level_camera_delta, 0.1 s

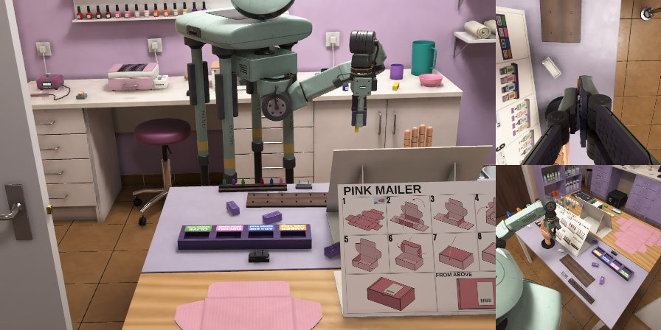R 325 577 1737, -1 100 0, 4 0 100, 1. Base. Camera 830, -1 38 93, 100 4 0

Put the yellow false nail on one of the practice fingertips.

R551485490500500499499 B500500500
